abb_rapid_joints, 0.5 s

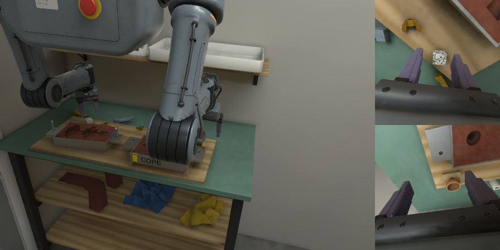R joints -39 0 0 132 0 -76 1, 275 -247 160, 30 0 -95, 0 100 0, 94. L joints -1 -2 7 90 30 -87 -2, 418 317 69, 4 0 -100, -58 81 -3, 52. Torso joints 771. Base. Camera -600 -371 651, 86 19 -47, 24 -97 5
T_ROB_R: MoveAbsJ [-39.0,0.2,0.0,132.2,-0.2,-75.8,0.6], vmax, fine, tool0;
T_ROB_R: g_MoveTo 94.0;
T_ROB_L: MoveAbsJ [-0.7,-2.4,7.3,90.2,30.4,-86.5,-2.3], vmax, fine, tool0;
T_ROB_L: g_MoveTo 52.2;
Set_torso [771.1];
Set_base [0.0,0.0,0.0];

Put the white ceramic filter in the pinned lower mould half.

T_ROB_R: MoveAbsJ [-39.0,0.1,0.0,132.1,-0.2,-75.9,0.6], vmax, fine, tool0;
T_ROB_L: MoveAbsJ [4.2,-1.6,9.4,82.5,32.2,-85.6,1.3], vmax, fine, tool0;
